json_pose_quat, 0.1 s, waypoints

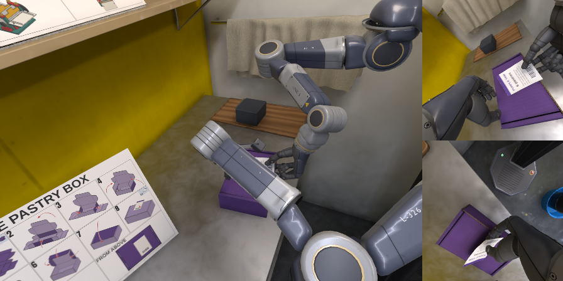R 382 -71 108, 86 -20 -47, -46 10 -88, 12, tips 15 35 124, 24 55 126, 6 70 125, -10 41 66, -22 39 60. L 513 -28 134, 0 0 -100, 3 100 0, 30, tips 15 -24 125, 21 -70 125, 4 -69 126, -12 -71 122, -27 -72 109. Base. Camera 459 470 640, 15 -78 -61, -99 -9 -12
{"right": {"position": [0.382, -0.071, 0.108], "rotation": [0.318, -0.535, 0.672, -0.402], "gripper": 0.012, "thumb": [0.015, 0.035, 0.124], "index": [0.024, 0.055, 0.126], "middle": [0.006, 0.070, 0.125], "ring": [-0.010, 0.041, 0.066], "little": [-0.022, 0.039, 0.060]}, "left": {"position": [0.513, -0.028, 0.134], "rotation": [0.000, -0.015, -1.000, 0.002], "gripper": 0.030, "thumb": [0.015, -0.024, 0.125], "index": [0.021, -0.070, 0.125], "middle": [0.004, -0.069, 0.126], "ring": [-0.012, -0.071, 0.122], "little": [-0.027, -0.072, 0.109]}, "base": [0.000, 0.000, 0.000]}

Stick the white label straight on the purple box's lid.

{"right": {"position": [0.380, -0.072, 0.105], "gripper": 0.006, "thumb": [0.015, 0.041, 0.124], "index": [0.024, 0.050, 0.126]}, "left": {"rotation": [0.002, -0.013, -1.000, -0.001], "index": [0.021, -0.070, 0.126], "middle": [0.004, -0.070, 0.126], "ring": [-0.012, -0.070, 0.121]}}
